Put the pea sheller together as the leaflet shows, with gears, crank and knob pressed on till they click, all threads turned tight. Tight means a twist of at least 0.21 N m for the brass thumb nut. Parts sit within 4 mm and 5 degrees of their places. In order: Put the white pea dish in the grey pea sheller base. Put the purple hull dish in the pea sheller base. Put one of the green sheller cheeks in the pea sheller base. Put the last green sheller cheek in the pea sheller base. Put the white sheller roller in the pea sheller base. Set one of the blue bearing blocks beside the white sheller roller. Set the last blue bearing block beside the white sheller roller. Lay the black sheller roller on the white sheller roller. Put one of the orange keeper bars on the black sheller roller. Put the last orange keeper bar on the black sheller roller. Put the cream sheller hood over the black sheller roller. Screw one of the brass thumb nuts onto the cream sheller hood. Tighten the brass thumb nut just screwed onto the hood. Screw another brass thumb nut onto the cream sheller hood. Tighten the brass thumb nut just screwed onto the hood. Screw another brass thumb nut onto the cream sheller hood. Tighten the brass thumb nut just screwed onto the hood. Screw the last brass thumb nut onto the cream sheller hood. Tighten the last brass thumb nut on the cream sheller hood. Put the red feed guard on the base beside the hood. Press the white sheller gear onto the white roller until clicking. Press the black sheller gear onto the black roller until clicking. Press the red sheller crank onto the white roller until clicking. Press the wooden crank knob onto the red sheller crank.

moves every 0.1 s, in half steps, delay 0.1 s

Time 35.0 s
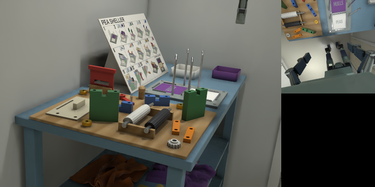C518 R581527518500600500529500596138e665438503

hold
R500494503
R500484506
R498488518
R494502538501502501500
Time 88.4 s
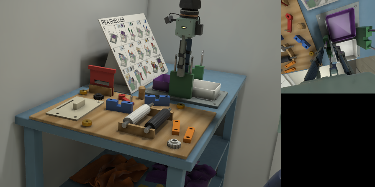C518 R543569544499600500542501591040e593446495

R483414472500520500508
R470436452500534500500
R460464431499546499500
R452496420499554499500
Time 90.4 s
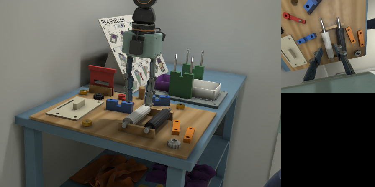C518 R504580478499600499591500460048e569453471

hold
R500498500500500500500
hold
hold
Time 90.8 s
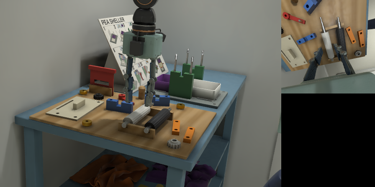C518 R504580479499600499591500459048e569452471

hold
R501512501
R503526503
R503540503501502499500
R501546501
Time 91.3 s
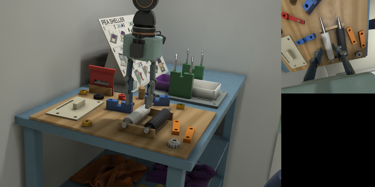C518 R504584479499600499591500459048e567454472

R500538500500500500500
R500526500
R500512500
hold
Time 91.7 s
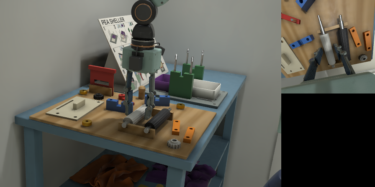C518 R505591479500600499591500459048e563457472

R500500500
R500500500500500500460
R500500500500500500460
R500500500500500500460
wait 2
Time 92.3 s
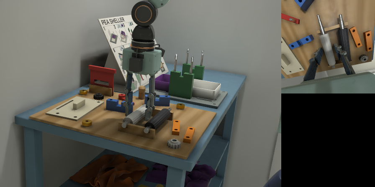C518 R505592479500600499591500459048e563457472

hold
R500500500500500500460
R500500500500500500468
hold
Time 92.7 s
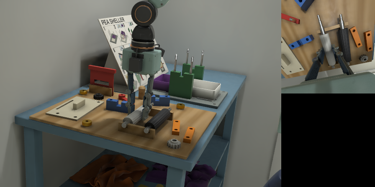C518 R504592479500600499591500459031e563457472

hold
hold
hold
R500488500
R500470500
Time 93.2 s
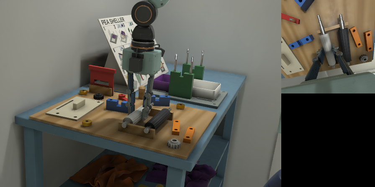C518 R504591479500600499591500459030e564457472

R500442500
R501420504
R506402513
R516400526
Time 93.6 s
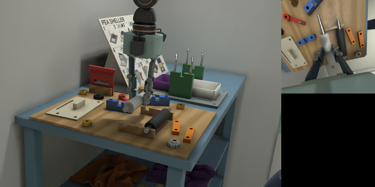C518 R505578480500600499591500459030e570452471

R526410547
R536424564
R544446579
R549464588
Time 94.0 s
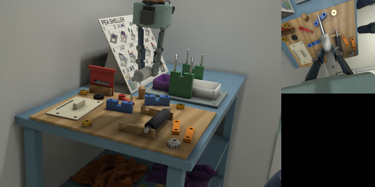C518 R512559493499600499591500459030e585444473

R553476592
R553482592
R552482593
R552482593
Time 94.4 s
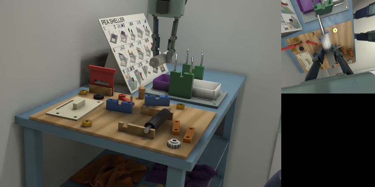C518 R522555511499600499591500459030e590443476

R552482593
R553482592
R555482594
R553484592
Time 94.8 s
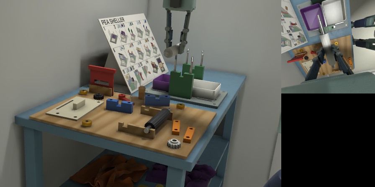C518 R535550534499600499591500459030e594442482

R552488593
R553496592
R551516586
R543540574
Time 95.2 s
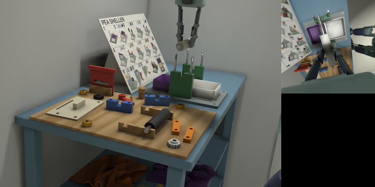C518 R545550552499600499591500459030e593444487

R530564554
R517574531
R508566512
R503548503
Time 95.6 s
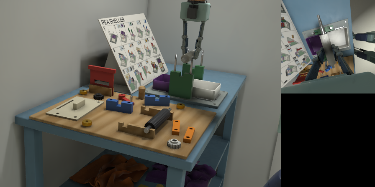C518 R551565563499600499591500459030e588450498

R500528500
R499514499
hold
hold
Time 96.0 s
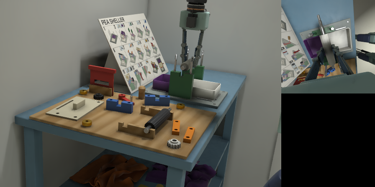C518 R551570563499600499591500459030e587451500

hold
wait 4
R500502500
R500508500500498500500
R500510500
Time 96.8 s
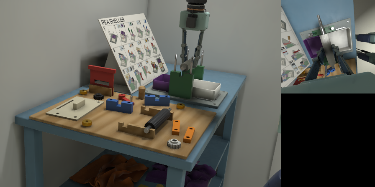C518 R551570563499600500591500459030e586451500

R500508500
R501508499
R501510499
R499508499
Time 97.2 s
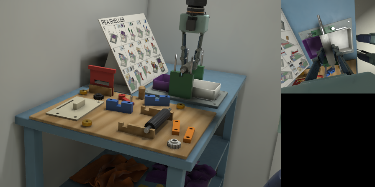C518 R551573562499600500591500460030e586452501

R500508500
R500508500
R500508500e505502509
R500508500e505502509
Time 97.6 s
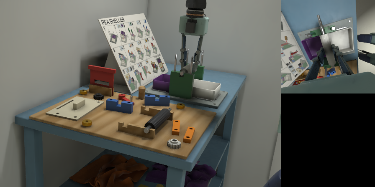C518 R551575562500600499591500460030e586453502

R503506500e500502506
R501504499e499502501
hold
hold
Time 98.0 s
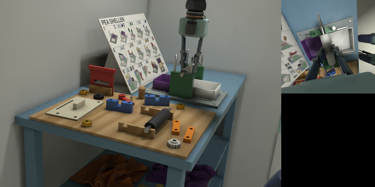C518 R551576563499600500591500459030e586453503

R500500500
R500502500500500500517
hold
hold
hold
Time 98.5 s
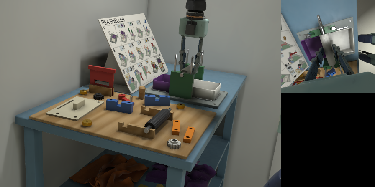C518 R551576563499600500591500459043e586453503

R500498500
R500488500
R499474499
R497450497500496500500
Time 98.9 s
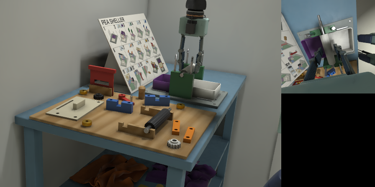C518 R551573562499600500591501459048e586452501

R495428494500490500492
R487414482500476500500
R479418468500460500500
R471440459500446500500
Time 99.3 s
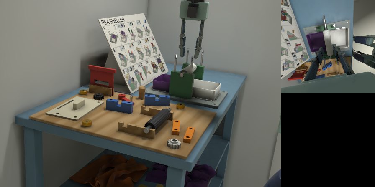C518 R548556558499600500597501477040e592447494

R468464456499438499500
R467486454499436499500
R463494453499434501500
R466496453499436501500
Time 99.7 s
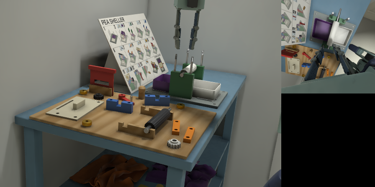C518 R542551550499600500598501519040e594445490

R467494452500434500500
R467494452500436500500
R466496453500436500500
R466496453500436500500
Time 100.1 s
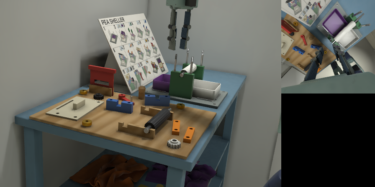C518 R534550538499600500573501568040e595443487

R466496453500436500500
R467496452500436500500
R466502453500436500500
R466520453500436500500
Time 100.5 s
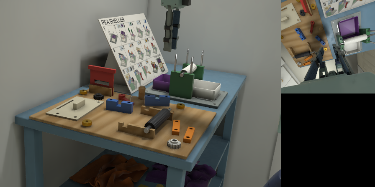C518 R526550527499600500532500595040e594443485

R468542456499440499500
R476568465499452499500
R483590475499466501500
R492594488500484503500
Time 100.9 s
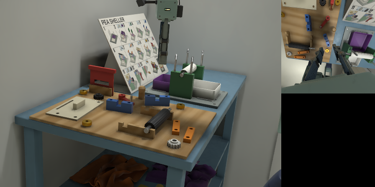C518 R521564519500600500495500600040e587446488

R496590496501494501500
R500574500
R500554500
R501530501
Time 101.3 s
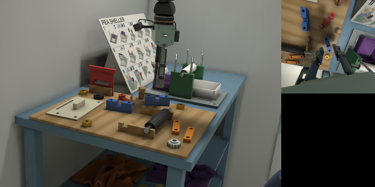C518 R520580519500600500492500600040e580451493

R501514501
hold
hold
R500500500
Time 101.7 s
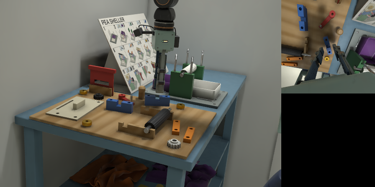C518 R521582519499600500493500600040e579452494

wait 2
R499510499497500500500
R499522499497502500500
R497536500
R499542499
